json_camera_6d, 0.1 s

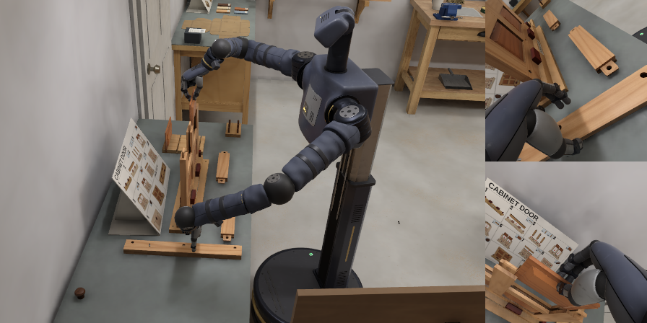R -196 -249 1867, -7 84 54, -100 -4 -7, 0, tips 15 38 124, 24 54 125, 5 53 126, -10 43 56, -22 42 51. L -169 281 1716, -5 83 56, -3 56 -83, 59, tips 15 -10 124, 24 -83 125, 7 -84 126, -10 -40 66, -21 -39 60. Base. Camera 1268, 5 -82 -56
{"right": {"position": [-0.196, -0.249, 1.867], "rotation": [0.038, 0.544, -0.838, -0.997, -0.039, -0.071], "gripper": 0.000, "thumb": [0.015, 0.038, 0.124], "index": [0.024, 0.054, 0.125], "middle": [0.005, 0.053, 0.126], "ring": [-0.010, 0.043, 0.056], "little": [-0.022, 0.042, 0.051]}, "left": {"position": [-0.169, 0.281, 1.716], "rotation": [0.999, 0.053, 0.002, -0.028, 0.558, -0.829], "gripper": 0.059, "thumb": [0.015, -0.010, 0.124], "index": [0.024, -0.083, 0.125], "middle": [0.007, -0.084, 0.126], "ring": [-0.010, -0.040, 0.066], "little": [-0.021, -0.039, 0.060]}, "base": [0.000, 0.000, 0.000]}

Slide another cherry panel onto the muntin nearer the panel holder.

{"right": {"position": [-0.197, -0.229, 1.881], "rotation": [0.037, 0.559, -0.829, -0.997, -0.036, -0.069], "gripper": 0.000, "thumb": [0.015, 0.059, 0.115], "index": [0.021, 0.045, 0.121], "middle": [0.005, 0.042, 0.120], "ring": [-0.011, 0.043, 0.056], "little": [-0.021, 0.041, 0.052]}, "left": {"position": [-0.169, 0.281, 1.716], "rotation": [0.999, 0.053, 0.002, -0.028, 0.558, -0.829], "gripper": 0.059, "thumb": [0.015, -0.010, 0.124], "index": [0.024, -0.083, 0.125], "middle": [0.007, -0.084, 0.126], "ring": [-0.010, -0.040, 0.066], "little": [-0.021, -0.039, 0.059]}, "base": [0.000, 0.000, 0.000]}
